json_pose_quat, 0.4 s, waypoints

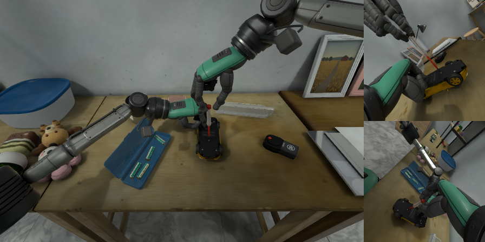R 551 -33 178, -1 -1 -100, -2 100 -1, 12, tips 15 34 124, 24 60 125, 7 61 125, -10 41 66, -22 39 59. L 605 -30 50, 11 -58 -81, -12 80 -59, 0, tips 21 -44 80, 17 -51 125, 6 -44 75, -10 -40 66, -22 -38 60. Base. Head 5 25. Camera 222 7 417, 74 7 -67, 8 -100 -2
{"right": {"position": [0.551, -0.033, 0.178], "rotation": [0.007, 0.009, -1.000, 0.007], "gripper": 0.012, "thumb": [0.015, 0.034, 0.124], "index": [0.024, 0.060, 0.125], "middle": [0.007, 0.061, 0.125], "ring": [-0.010, 0.041, 0.066], "little": [-0.022, 0.039, 0.059]}, "left": {"position": [0.605, -0.030, 0.050], "rotation": [0.034, -0.075, 0.948, -0.309], "gripper": 0.000, "thumb": [0.021, -0.044, 0.080], "index": [0.017, -0.051, 0.125], "middle": [0.006, -0.044, 0.075], "ring": [-0.010, -0.040, 0.066], "little": [-0.022, -0.038, 0.060]}, "base": [0.000, 0.000, 0.000], "head": [0.081, 0.429]}

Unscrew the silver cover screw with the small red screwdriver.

{"right": {"position": [0.555, -0.034, 0.178], "rotation": [-0.004, -0.244, -0.970, 0.002], "thumb": [0.015, 0.033, 0.124], "ring": [-0.010, 0.040, 0.066]}, "left": {"position": [0.605, -0.030, 0.048], "rotation": [0.032, -0.074, 0.948, -0.308], "thumb": [0.022, -0.044, 0.081], "index": [0.016, -0.054, 0.125], "ring": [-0.010, -0.040, 0.067]}, "head": [0.078, 0.429]}
